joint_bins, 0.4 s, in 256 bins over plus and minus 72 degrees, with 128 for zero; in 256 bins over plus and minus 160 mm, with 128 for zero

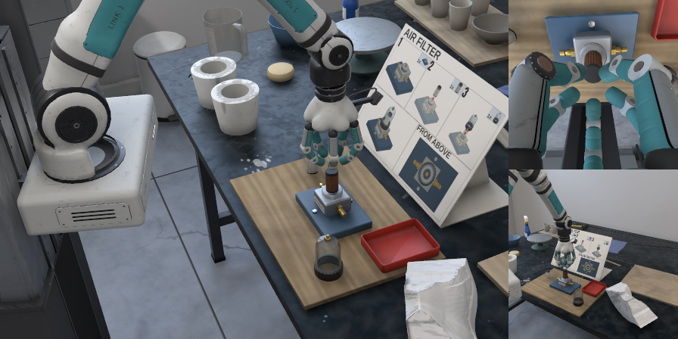R joints -19 30 114 0 37 148, 515 161 965, 0 0 -100, -62 -79 1, 31, tips 0 -25 145, 23 -8 144, 13 18 144, -13 19 144, -22 -7 144. Torso joints 763. Camera 385 -1021 1825, -2 80 -59, 100 -3 -8

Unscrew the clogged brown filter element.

128 129 128 128 127 133 68 128 128 128 128 128 128 128 128 128 128 128 128 128 128 128 128
